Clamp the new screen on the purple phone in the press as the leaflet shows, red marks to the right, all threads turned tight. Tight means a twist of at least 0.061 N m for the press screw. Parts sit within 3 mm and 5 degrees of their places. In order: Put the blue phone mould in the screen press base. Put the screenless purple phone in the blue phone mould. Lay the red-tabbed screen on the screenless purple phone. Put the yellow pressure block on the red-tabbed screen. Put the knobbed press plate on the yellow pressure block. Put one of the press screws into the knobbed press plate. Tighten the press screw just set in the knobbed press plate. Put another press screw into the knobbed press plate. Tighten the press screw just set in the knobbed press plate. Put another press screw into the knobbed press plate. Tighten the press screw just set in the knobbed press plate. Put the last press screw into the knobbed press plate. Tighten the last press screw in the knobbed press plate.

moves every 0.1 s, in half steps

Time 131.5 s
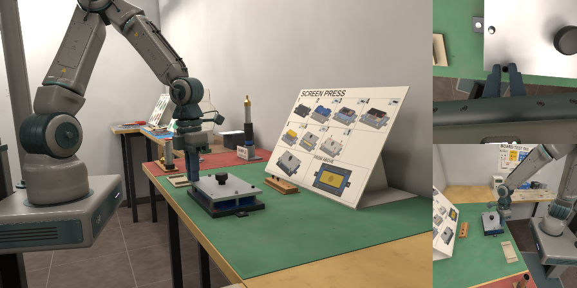C509 R481557474500600499551499414012e424435497

R500500500500404500500
R500498500500390500500
R500498500500384500500
R500500500498384501500
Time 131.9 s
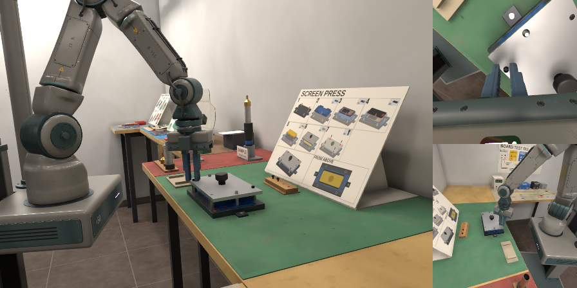C509 R481558474500600499599500483014e424433488

R500500500498384501500
R500498500500384500500
R502498499500386500500
R500500500500386500500e503498482
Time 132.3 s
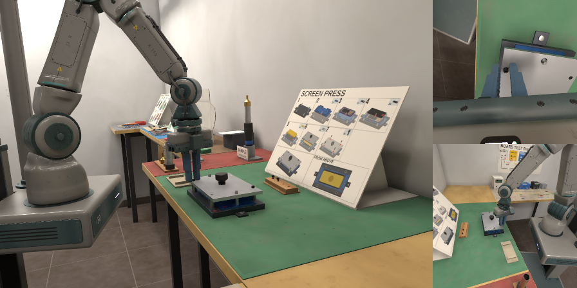C509 R481557474500600499576500565014e424431482

R500500500498384501500
R500500500498384501500
R502500499500384500500
R500500500500384500500
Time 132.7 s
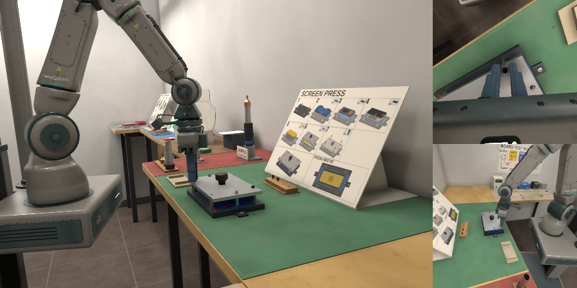C509 R481558474500600499499501600014e425431477

R500498500498384501500
R500498500498384501500
R500500500500384500500
R500500500500384500500
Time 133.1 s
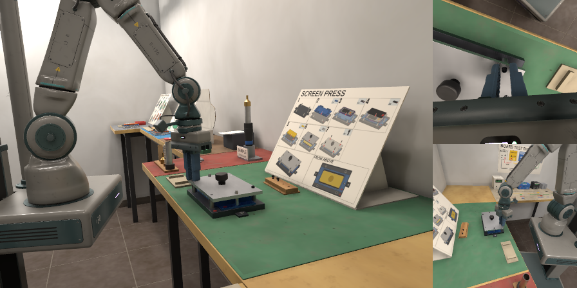C509 R481557474500600499430501571014e425430473

R500500500498384501500
R500500500498384501500
R500500500500384500500
R500500500500384500500
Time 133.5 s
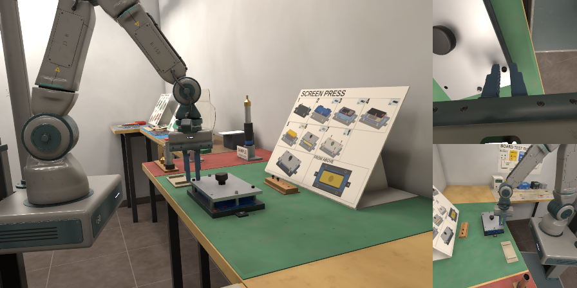C509 R481558474500600499402500480014e425430470

R500500500500384500500e502500493
R502500499498386501500
R500500500498400501500
R500500500500418500500
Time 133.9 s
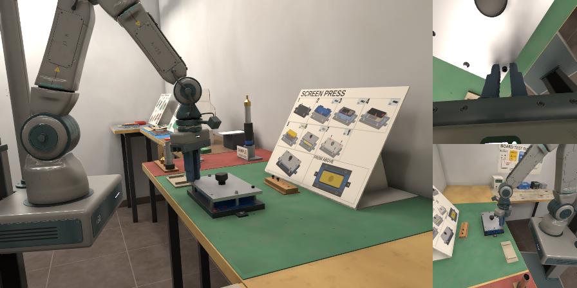C509 R481558474500600499442499419014e426430468

R500500500500452500500
R500500500500484500500
hold
hold
